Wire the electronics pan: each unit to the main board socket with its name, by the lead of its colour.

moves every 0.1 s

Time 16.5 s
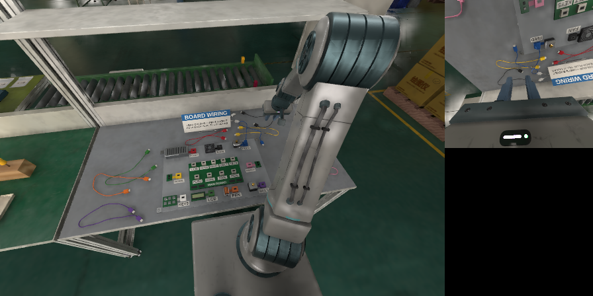C553 R559642397500592539400500499027e544531308

R499501501 B534500503
R499502503 B546500502
B550500501
B548500501
B538500500
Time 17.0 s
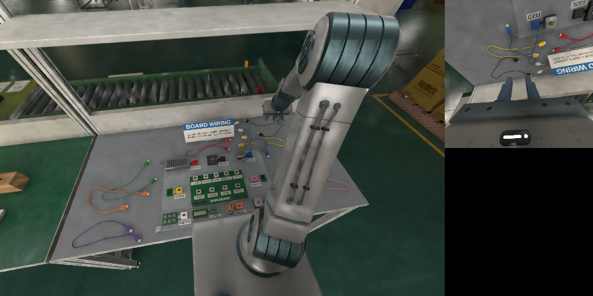C553 R559642396500592538400500499027e544531307

B523500500
hold
hold
hold
hold
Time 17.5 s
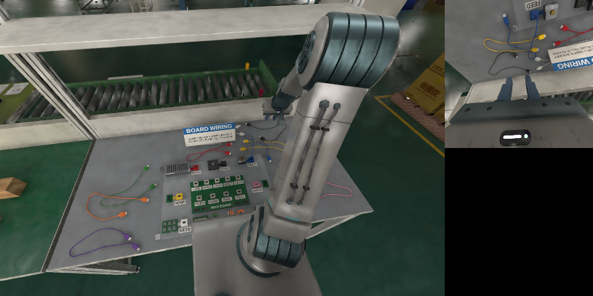C553 R559642396500592539400500499027e544531308

hold
hold
R501504499497500500500
R502511499494499500500
R502518498490498500500
